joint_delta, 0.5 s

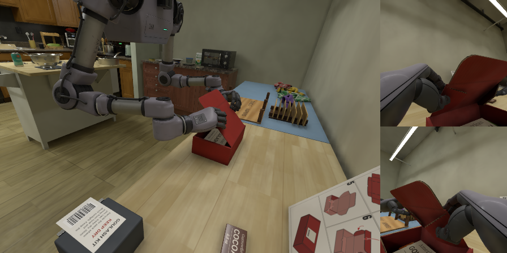R joints -25 13 121 98 -37 -52, 376 -104 976, 37 79 -49, 72 9 69, 24, tips 15 28 124, 22 67 125, 5 67 125, -12 64 122, -32 65 109. L joints -13 10 112 94 -50 -46, 418 81 978, 22 -85 -49, -71 21 -68, 0, tips 16 -38 124, 21 -52 123, 5 -54 122, -11 -52 121, -30 -54 109. Torso joints 554. Base. Camera 445 -723 1241, -24 87 -44, 95 30 7

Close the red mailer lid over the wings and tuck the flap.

R507488501485494507482t502513497i500492499m500494499r500496500l501496500 L500499499499499499500t504468484i498520489m500506497r500501499l500500500 B500500500
